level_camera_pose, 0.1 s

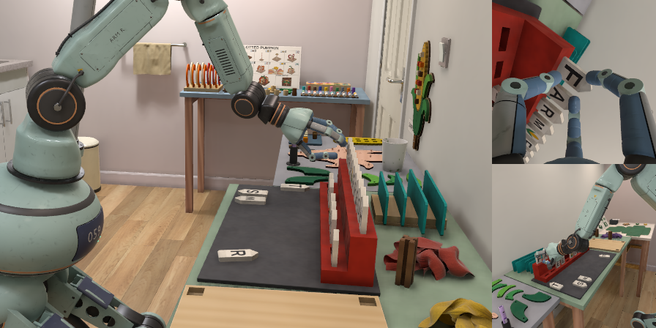R 238 327 1340, 90 42 -12, 41 -91 -4, 37, tips 0 -27 146, 23 13 146, -23 14 146. Base. Camera 1204, 1 27 96, 100 -2 0
R559582585590542488541409496037t500500500i500500500m500500500 B500500500

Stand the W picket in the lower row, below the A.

R552580584589544490545411512039t500499500i501500501m499500501
